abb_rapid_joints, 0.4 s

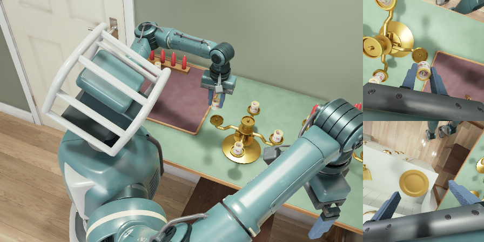R joints -13 144 42 74 -39 115 -157, 372 -305 473, 0 0 -100, 0 100 0, 110. L joints 110 64 -94 113 103 -98 109, 404 283 185, 2 0 -100, -86 51 -2, 28. Torso joints 467. Base. Camera 58 -603 1040, 17 68 -71, 98 -20 4
T_ROB_R: MoveAbsJ [-13.0,144.5,41.7,73.9,-39.1,114.9,-156.7], vmax, fine, tool0;
T_ROB_R: g_MoveTo 110.0;
T_ROB_L: MoveAbsJ [109.8,63.8,-94.2,113.1,102.9,-98.2,109.0], vmax, fine, tool0;
T_ROB_L: g_MoveTo 28.4;
Set_torso [467.0];
Set_base [0.0,0.0,0.0];

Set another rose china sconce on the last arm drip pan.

T_ROB_L: MoveAbsJ [109.7,60.7,-93.5,111.2,103.6,-98.0,110.3], vmax, fine, tool0;
T_ROB_L: g_MoveTo 24.0;
